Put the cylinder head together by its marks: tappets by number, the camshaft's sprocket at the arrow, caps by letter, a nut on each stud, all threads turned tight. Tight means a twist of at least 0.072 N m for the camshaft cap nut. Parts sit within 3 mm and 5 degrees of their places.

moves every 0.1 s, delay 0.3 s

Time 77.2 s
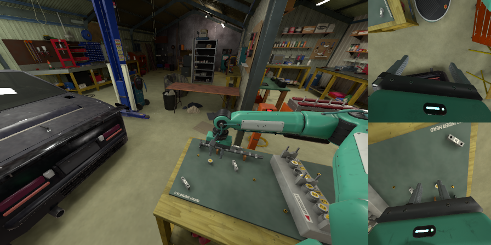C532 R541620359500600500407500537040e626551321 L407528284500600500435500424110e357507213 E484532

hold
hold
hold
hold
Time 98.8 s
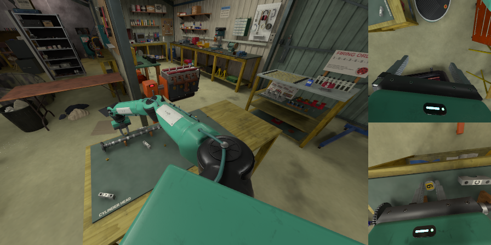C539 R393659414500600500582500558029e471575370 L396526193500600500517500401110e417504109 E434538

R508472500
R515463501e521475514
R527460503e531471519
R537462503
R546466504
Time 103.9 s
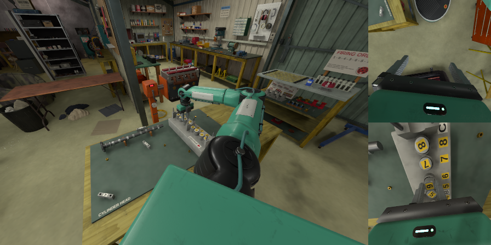C539 R503635427500600500582500558029e576566370 L395525193500600500517500401110e416504109 E434538

R500503498
R501503498
R501503498
hold
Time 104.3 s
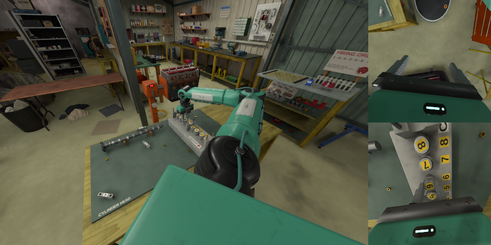C539 R503637427500600500582500558029e575566370 L395525193500600500517500401110e416504109 E434538

hold
R500500499500500500511
hold
hold
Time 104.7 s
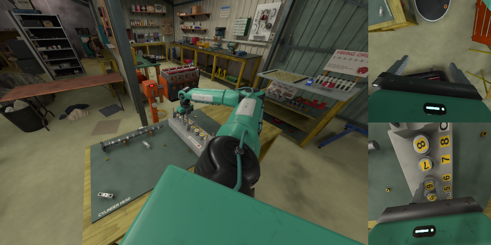C539 R503639427500600501582500558029e575566370 L395525193500600500517500401110e416504109 E434538

hold
R501497498
R501492498
R499486498500501500500
R491481496500505500500
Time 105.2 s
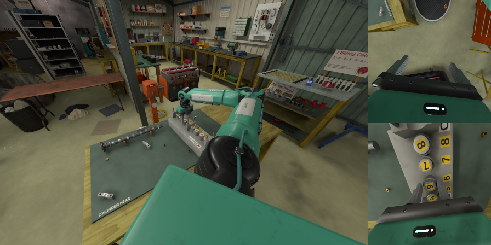C539 R503639427500600500582500558040e575566370 L395525193500600500517500401110e416504109 E434538

R483479494500509500507
R474482492500514500500
R470486491500517500500
R466489490500518500500
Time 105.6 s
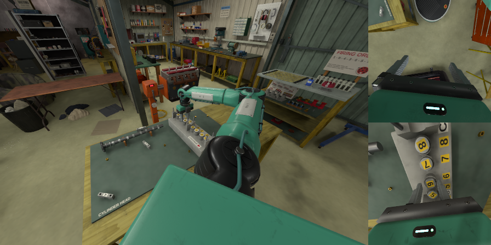C539 R501634426500600500583500555040e575566370 L395525193500600500517500401110e416504109 E434538

R465492489500519500500
R463493488500519501500
R461494487500519501500
R460495488500519500500
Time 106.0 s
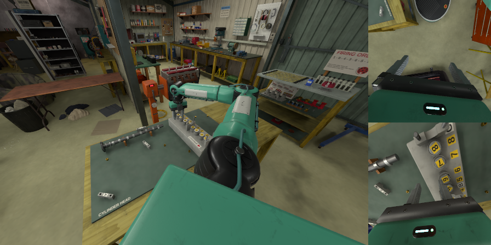C539 R489628423500600500594500535047e568563374 L395525193500600500517500401110e416504109 E434538

R460497488500519500500
R460498488500519501500e466488511 Le498500501
R460498488500519501500
R459498488500519500500
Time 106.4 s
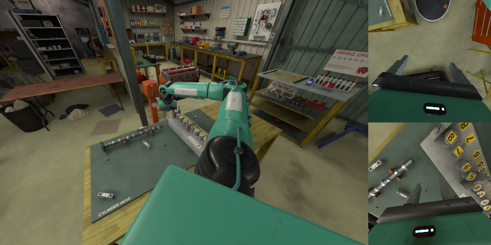C539 R473627419500600500600500508047e557560379 L395525193500600500517500401110e416504109 E434538

R459501487500519500500
R459501487500518500500
R459502487500519501500
R460503488500519501500
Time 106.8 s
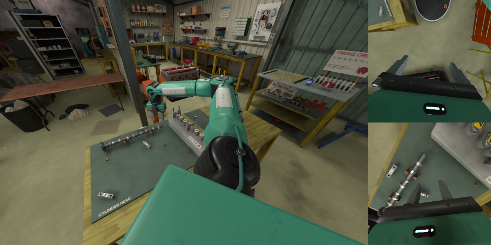C539 R456627414500600500598500480047e543556383 L395525193500600500517500401110e416504109 E434538

R461504488501519500500
R461505488500518500500
R462507488500519500500
R464508489500519501500e461497496
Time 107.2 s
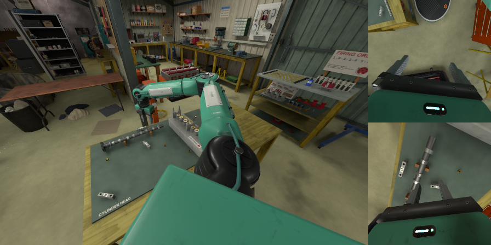C539 R439628409500600500589500454047e527554385 L395525193500600500517500401110e416504109 E434538

R465510489500519501500e461499495
R468511491501518500500
R471515491500517500500
R478520493500514501500
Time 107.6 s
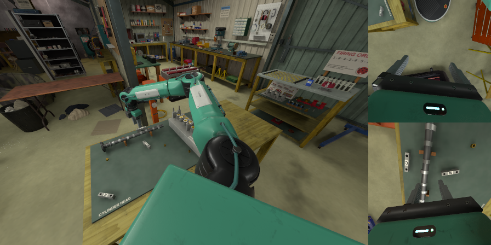C539 R425631405501600500575500434047e511553385 L395525193500600500517500401110e417504109 E434538

R485522495500509501500
R493517498501504500500
R499510499
R501504499
